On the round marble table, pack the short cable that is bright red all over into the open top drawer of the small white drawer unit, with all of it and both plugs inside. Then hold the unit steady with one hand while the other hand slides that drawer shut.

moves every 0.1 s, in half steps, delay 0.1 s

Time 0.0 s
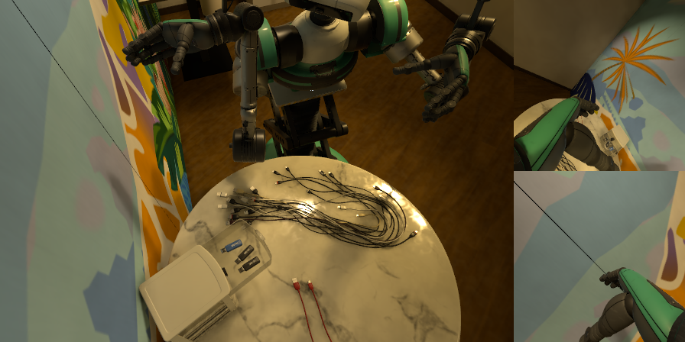C556 R445590377452515414413496548096t515488623i521606624m504606625r487607622l472604602e485666385 L575610371406521474473496596096t515512623i521394624m504394625r487393622l472396602e640675438

hold
Rm500498500
Ri498500500m500481499r500489501l500498501
Ri496500500m500456485r500458494l502476507
Ri495500500m502444462r502436467l506446496
Rm502458456r503448447l507438468
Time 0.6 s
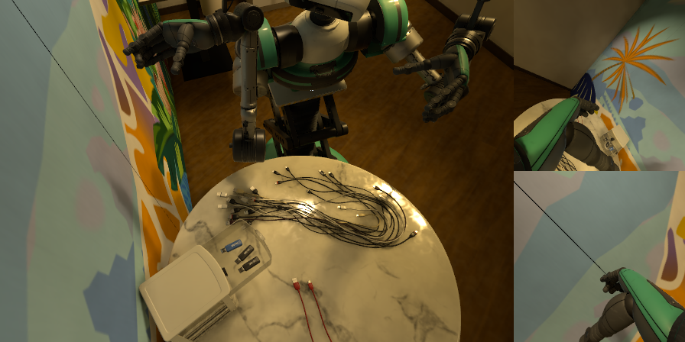C556 R445590377452515414413496548081t515488623i517606624m504562610r488564614l474578609e485666385 L575610371406521474473496596096t515512623i521394624m504394625r487393622l472396602e640675438

Ri498500500m502482468r502476456l504462454
Rl502488463
Rm500499494l500500484
Rm500500496r500501495l501500494
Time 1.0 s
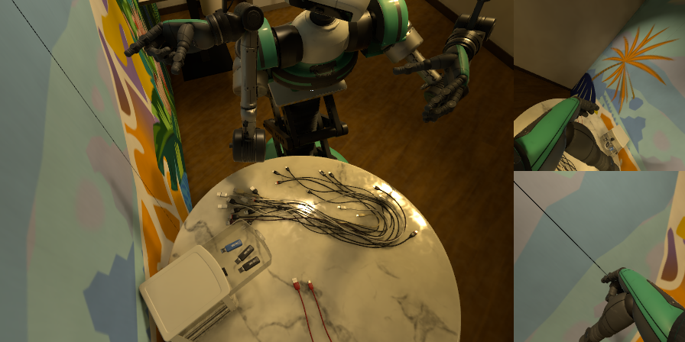C556 R445590377452515414413496548072t515488623i516605624m506544578r490539570l479539562e485666385 L575610371406521474473496596096t515512623i521394624m504394625r487393622l472396602e640675438

R501498498r500501496l501500498
R509492483503494503500m500500498
R525484457507486510500e502498499
R547476427511478517500e500498500
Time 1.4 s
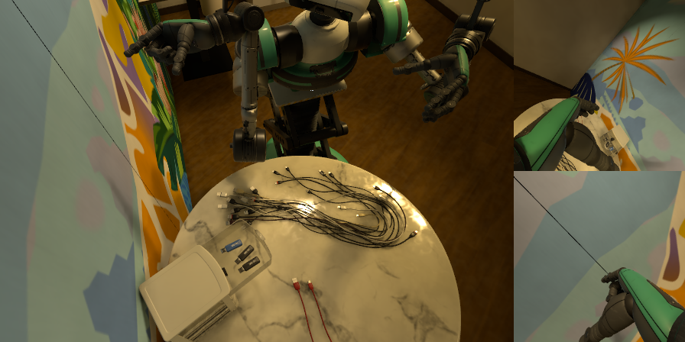C556 R447588374455515412411493544072t515488623i516605624m506544574r490540567l479539560e486665384 L574610371406521474473496596096t515512623i521394624m504394625r487393622l472396602e640675438

R570474398515470523500e502498499
R594476369520460525500e506496498
R622488349525450528500e508494498
R653506335529442529500e508492498
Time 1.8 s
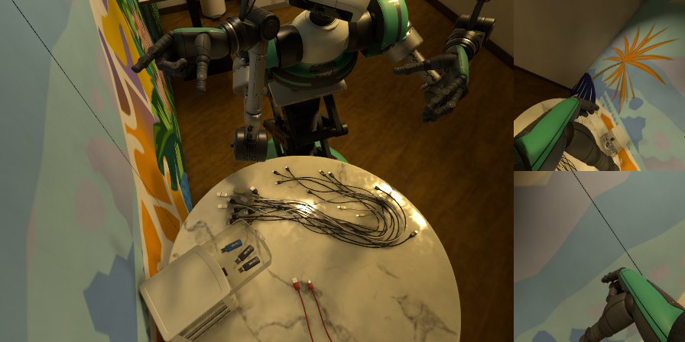C556 R465584349475522406406473519072t515488623i516606624m506544574r490540567l479539560e486664384 L574610371406521474473496596096t515512623i521394624m504394625r487393622l472396602e640675438

R684532332536438529500e510490497
R706564338541436525500e511484495
R721602354549436523500e511482495
R720640378558442518500e508478493
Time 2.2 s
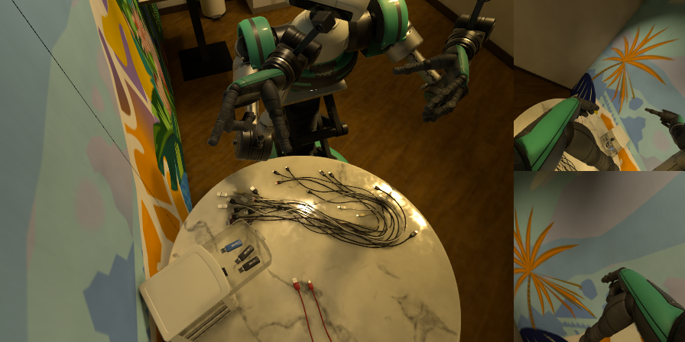C556 R505597317508547412414459471072t515488623i516606624m506544574r490540567l479539560e488661383 L575611371406521474473496596096t515512623i521394624m504394625r487393622l472396602e640675438

R700672407563452516500e508472493
R662694433567466513500e504470493 L501498502
R614700455566482512500e502470493
R562696471564498510500e502470493
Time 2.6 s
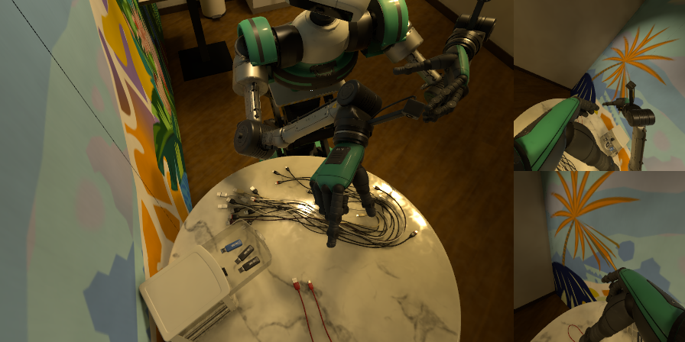C556 R539635302519581444428472436072t515488623i516606624m506544574r490540567l479539560e490655382 L575610371406521474473496596096t515512623i521394624m504394625r487393622l472396602e640675438

R520682484559508509500e501472496
R489660491552518507500e499474496
R466632498545522505500e499476496
R456604501537526506500e499480498
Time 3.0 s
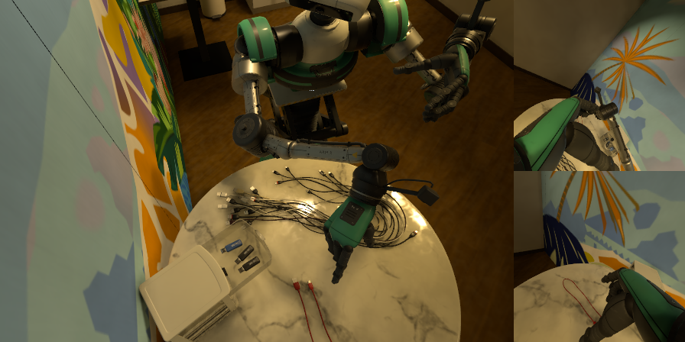C556 R539668301510596475422492437072t515488623i516606624m506544574r490540567l479539560e491651381 L575610371406521474473496596096t515512623i521394624m504394625r487393622l472396602e640675438

R454576501528524504500e499482498
R461556503521520502500e501488498
R470534503513514500500e499494498
R482516503507508502500e500494500
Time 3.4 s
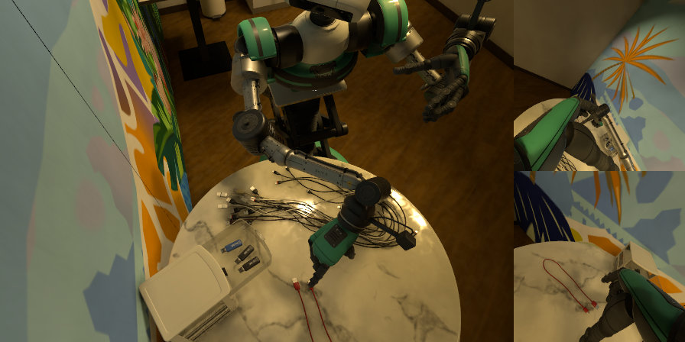C556 R531681302506599489414500448072t515488623i516606624m506544574r490540567l479539560e490648380 L575610371406521474473496596096t515512623i521394624m504394625r487393622l472396602e640675438

R492506502502504501500
hold
hold
hold
hold
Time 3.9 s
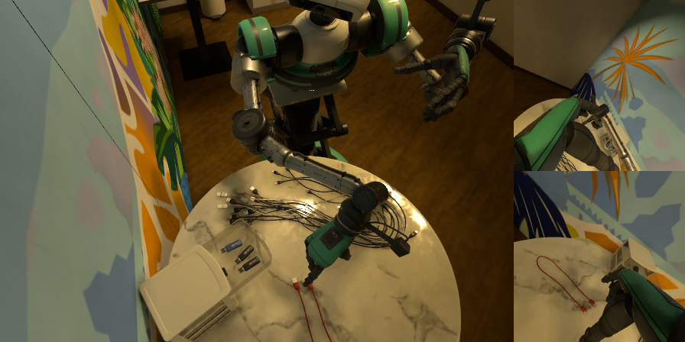C556 R530682302505599491413500450072t515488623i516606624m506544574r490540567l479539560e490648380 L575610371406521474473496596096t515512623i521394624m504394625r487393622l472396602e640675438

hold
R500498500
R500496500
hold
R501498502
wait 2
R498508499t500501500i500499500
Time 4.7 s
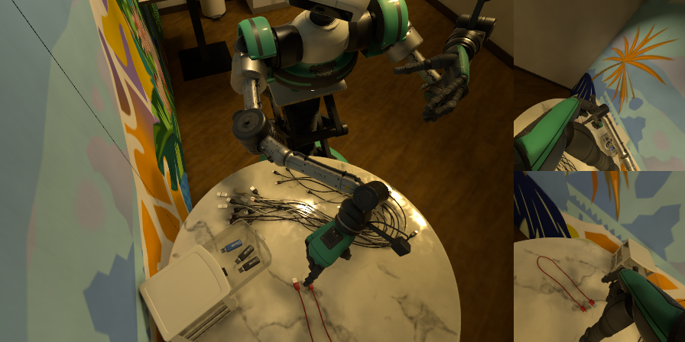C556 R530682302505599490413500450072t515488623i516606624m506544574r490540567l479539560e491648380 L575610371406521474473496596096t515512623i521394624m504394625r487393622l472396602e640675438

R496518499t500507502i500493502
R489540499t500511501i500489501
R486558496t500514501i499485498
R482576495t500511497i500488494
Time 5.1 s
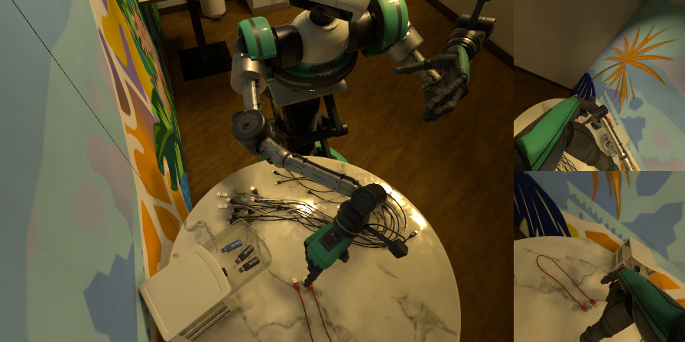C556 R529687302505599491413500450058t515496625i516596626m506544574r490540567l479539560e489651381 L575610371406521474473496596096t515512623i521394624m504394625r487393622l472396602e640675438

R481582493t500509493i500495497
R482580495t500504495i500498496
R484568496t500503501i500497500r500500499l500500499
R487548498t500498502i500499498
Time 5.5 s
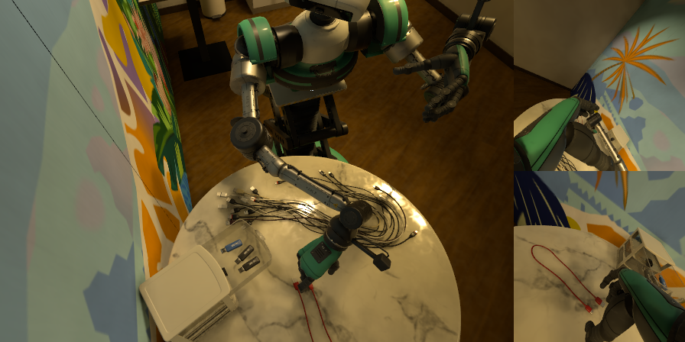C556 R525703301505599491413500450043t515507619i515586620m506544574r490540567l479539560e487658382 L575610371406521474473496596096t515512623i521394624m504394625r487393622l472396602e640675438

R491530498t502500498
R496514499t499500496
hold
Rt499500499
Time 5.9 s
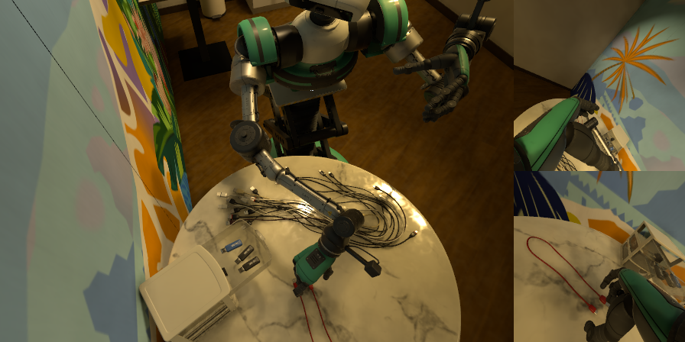C556 R524709301505599490413500450042t516507618i515586619m506544574r490540566l479539559e487660383 L575610371406521474473496596096t515512623i521394624m504394625r487393622l472396602e640675438

hold
hold
R496506499
R489514497
R480528496
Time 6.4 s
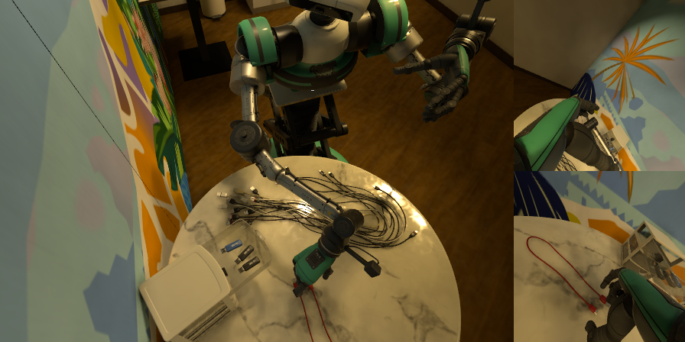C556 R523709300505599490413500450043t516507618i515586619m506544574r490540566l479539559e486661383 L575610371406521474473496596096t515512623i521394624m504394625r487393622l472396602e640675438

R477534494e488506502
R482536497
R491528498
R498520501
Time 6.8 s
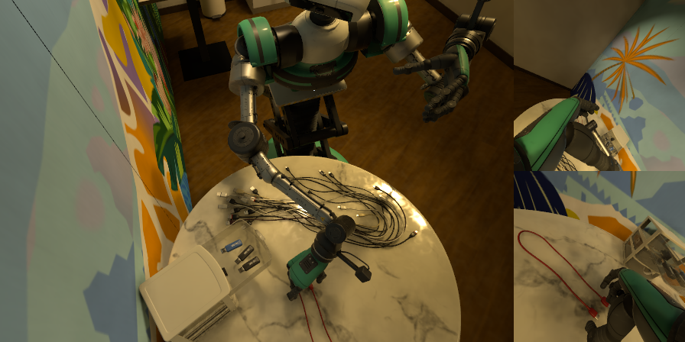C556 R520716300505599491413500450043t516507618i515586619m506544574r490540566l479539559e485662383 L575610371406521474473496596096t515512623i521394624m504394625r487393622l472396602e640675438

R500512500
hold
Rt500500501
R498512499
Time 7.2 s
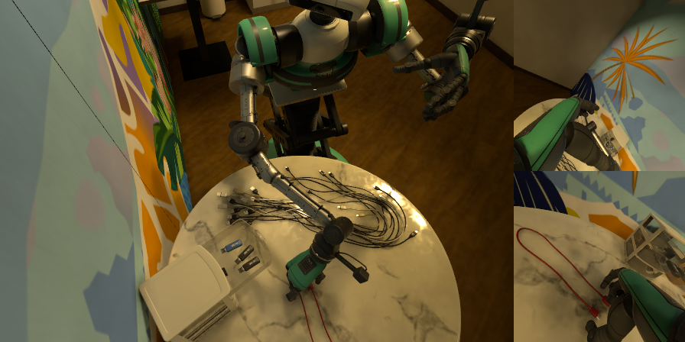C556 R520717300506599490413501450042t515508618i515586619m506544574r490540566l479539559e485662383 L575610371406521474473496596096t515512623i521394624m504394625r487393622l472396602e640675438

Rt500499501
hold
Rt500504494i500494492
Rt501510489i501490490
Rt500510499i500492500m500500499r500500499
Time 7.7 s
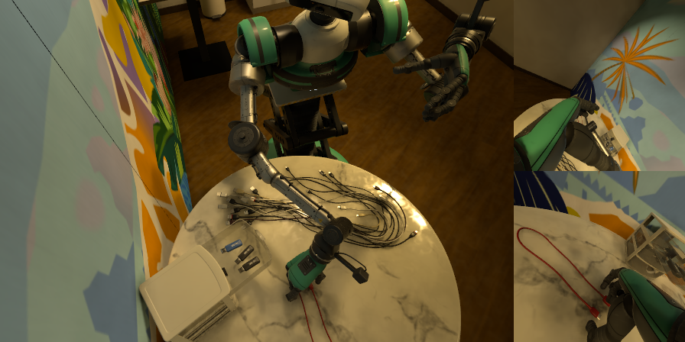C556 R520718300506599491413501450034t516512613i516580612m506544574r490540566l479539559e485663384 L575610371406521474473496596096t515512623i521394624m504394625r487393622l472396602e640675438

R500502500t501518496i502485497m500500497r500500497l500501498
Rt502524493i504478491l501500497
Rt502524489i504477486m500500497r500500497l501500497
R502500499t500491497i499509498m500500503r500500502l500500502
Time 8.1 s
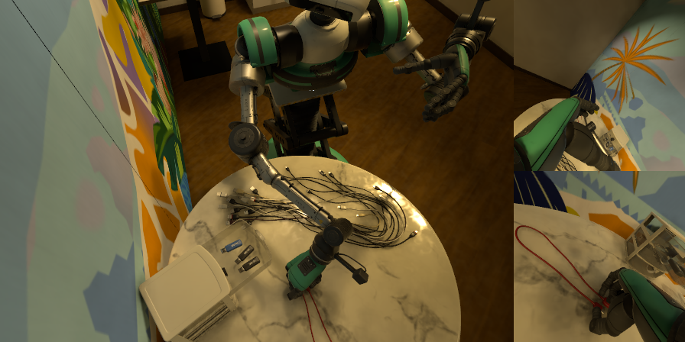C556 R520718299505599490413500450000t517537606i519557604m506544571r490540563l479539556e485663384 L575610371406521475473496596096t515512623i521394624m504394625r487393622l472396602e640675438

R502502499t499481501i497519503m500500502r500500502l500500502
R500504500
R500506500m500500501r500500501l500500501
R501508502l500500501
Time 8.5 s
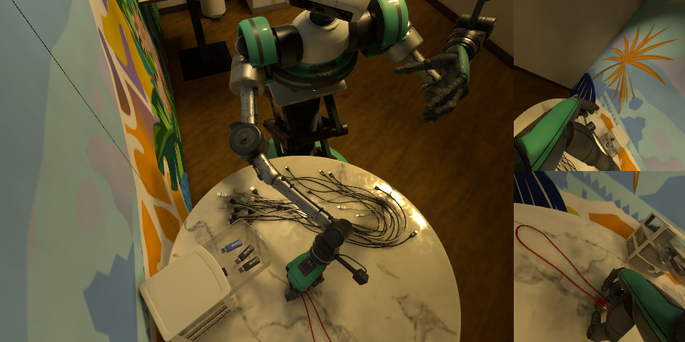C556 R520719299505599490413500450026t516518607i516576607m506544573r490540565l479539559e486663384 L575610371406521474473496596096t515512623i521394624m504394625r487393622l472396602e640675438

R499508502
R497506503
hold
R499504502
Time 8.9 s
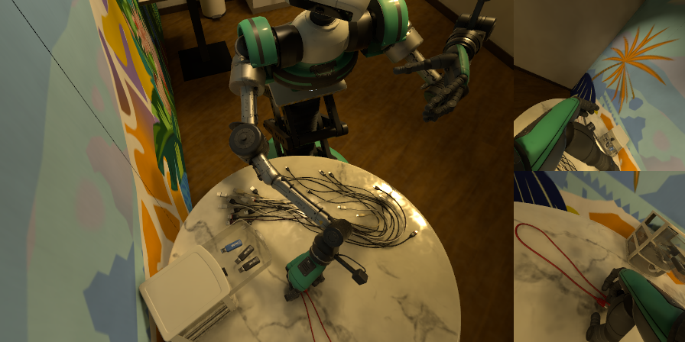C556 R520720300506599490413500450027t517518606i516576607m506543574r490540566l478539559e485664384 L575610371406521474473496596096t515512623i521394624m504394625r487393622l472396602e640675438

hold
hold
Rt500505500i501495500
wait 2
Ri500495500
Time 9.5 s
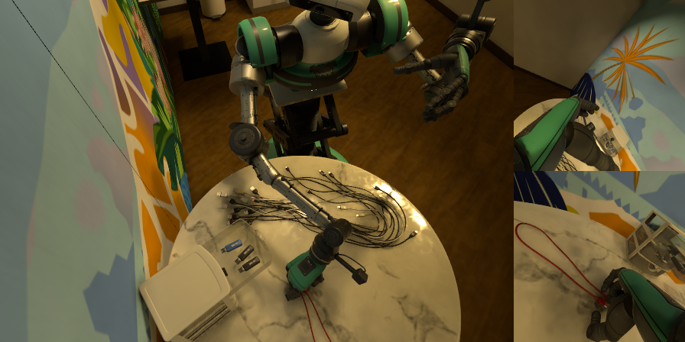C556 R520720300506599490413500450021t517521606i517572607m506543574r490540566l478539559e485664384 L575610371406521474473496596096t515512623i521394624m504394625r487393622l472396602e640675438

hold
Rt499500500i500496500
Rt499497500i500495500
hold
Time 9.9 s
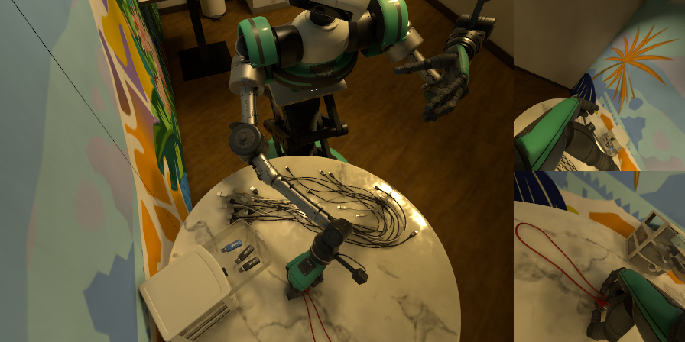C556 R520720300506599490413500450018t517522606i517567607m506543574r490540566l478539559e485664384 L575610371406521474473496596096t515512623i521394624m504394625r487393622l472396602e640675438

Ri500495500
Ri500495501
hold
Ri501495500 L500500500
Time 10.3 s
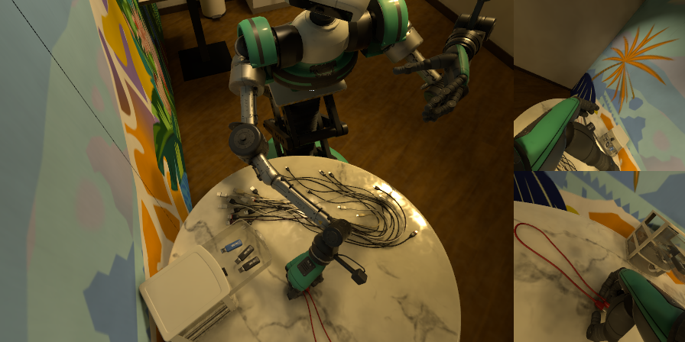C556 R519720300505599490413500450018t517520606i518562608m506543574r490540566l478539559e485664384 L575610371406521475473496596096t515512623i521394624m504394625r487393622l472396602e640675438

Ri501495500
Ri501495500
Ri500495500
Ri500495500
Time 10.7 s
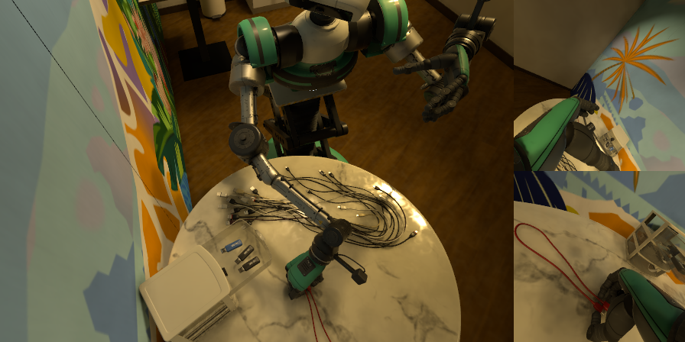C556 R519720300505599490413500450015t516520606i519556608m506543574r490540566l478539559e485664384 L575610371406521474473496596096t515512623i521394624m504394625r487393622l472396602e640675438

Ri500495500
Ri501495499
Ri501495499
Ri501495499
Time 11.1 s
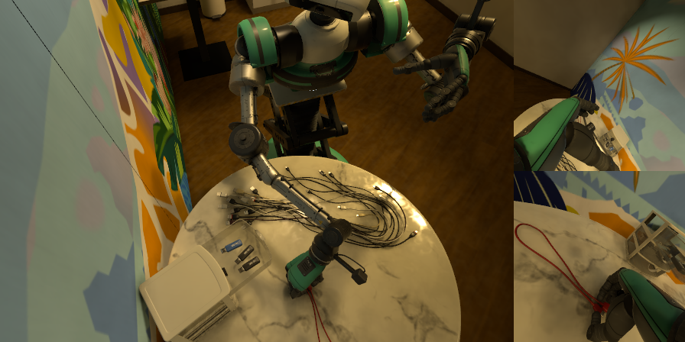C556 R519720300505599490413500450012t516520606i519551608m506543574r490540566l478539559e485664384 L575610371406521474473496596096t515512623i521394624m504394625r487393622l472396602e640675438

Rt500501500i500499499
Rt500504499i500498498m500500498r500500498l501500499
Rt501506499i501497497m500500497r500500497l501500497
Ri501496498m500500497r500500497
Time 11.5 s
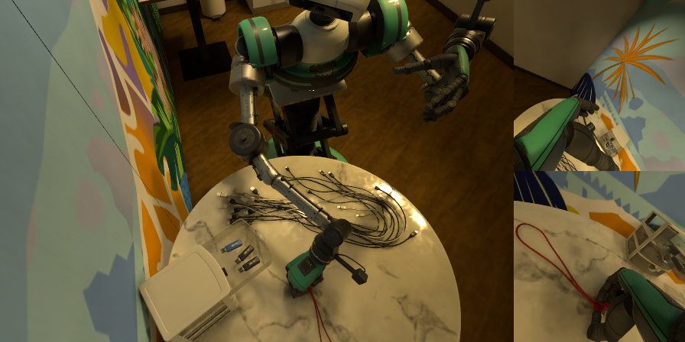C556 R520720300506599490413500450008t517523606i520549606m506543572r490540564l479539558e485664384 L575610371406521474473496596096t515512623i521394624m504394625r487393622l472396602e640675438

Rt500504500m500500497r500500497l501500497
Rt500504499i500496498m500500497r500500497l501501498
Rt500504499i500495498m500500497l501501498
Rm500500497r500500497l500500498
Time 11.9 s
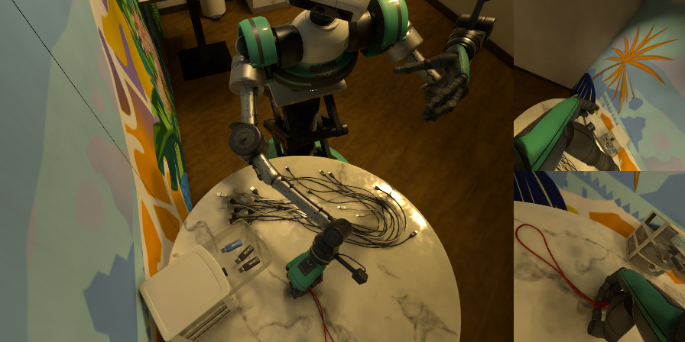C556 R520720300506599490413500450006t517525606i520549607m506544569r490540561l479540555e485664384 L575610371406521474473496596096t515512623i521394624m504394625r487393622l472396602e640675438

Rm500500497l500500498
Ri501494497m500500497r500501497l500500498
Rt500504498m500500497l500501498
hold
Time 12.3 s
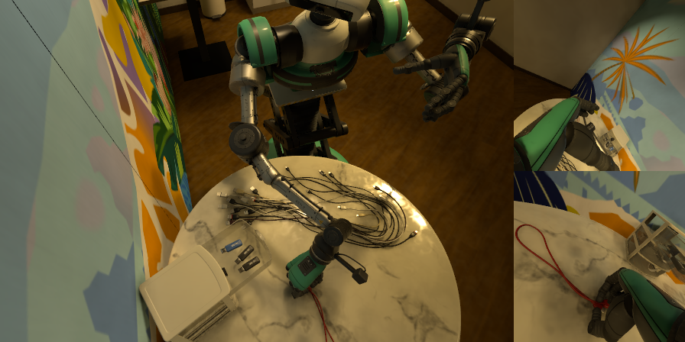C556 R520720300506599490413500450005t517526607i521549607m506544565r490541558l479540552e485664384 L575610371406521474473496596096t515512623i521394624m504394625r487393622l472396602e640675438

Rm500501498r500501499l500501499
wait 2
R498502501r499501499l500501499
R498500501
R498494499
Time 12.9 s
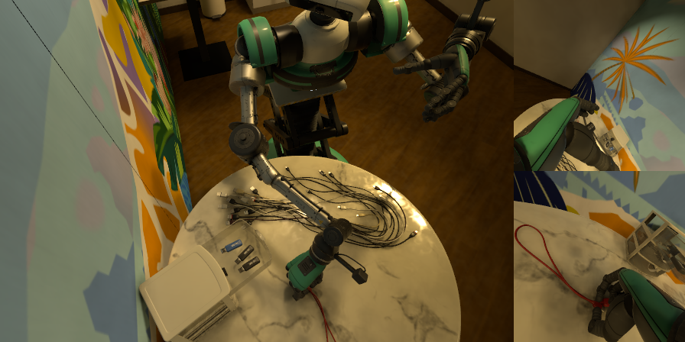C556 R520720300506599490413500450005t517527607i521549608m506545563r490542556l478542551e485664384 L575610371406521474473496596096t515512623i521394624m504394625r487393622l472396602e640675438

R498490501
R498484501t500502499i499495497r500501500
R499478504t500501499i499496497m500500502r500500501l501499502
R505464511m500500503r500500502l501499503
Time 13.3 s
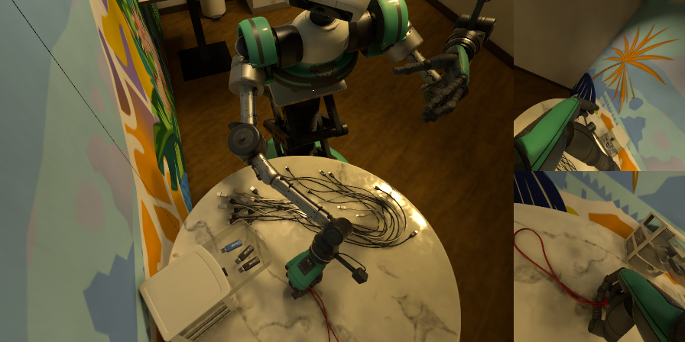C556 R519717300505599490413500450005t517527607i519549608m506545563r490542556l478542551e484663384 L575610371406521475473496596096t515512623i521394624m504394625r487393622l472396602e640675438

R512452519m500500504r500499503
R517446522l500499502
R515452521
R510466514t500502498m500500501
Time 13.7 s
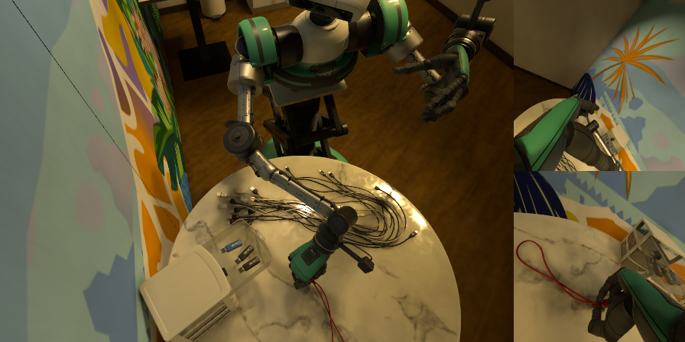C556 R522707304506599490413500450005t517526607i520549607m506544567r490541559l478540554e482661383 L575610371406521475473496596096t515512623i521394624m504394625r487393622l472396602e640675438

R505482509i501496498
R504492505r500500501
hold
hold
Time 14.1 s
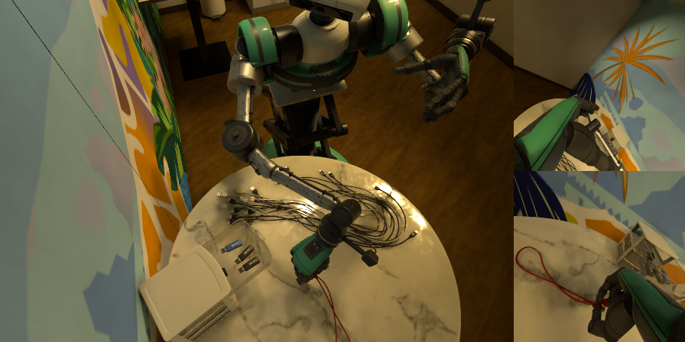C556 R523705305505599490413500450005t518526607i520549608m506544567r490541560l478540554e481660383 L575610371406521475473496596096t515512623i521394624m504394625r487393622l472396602e640675438

hold
R498490501501496502500
R499476502499494504500
R498452507496488507500e482478497
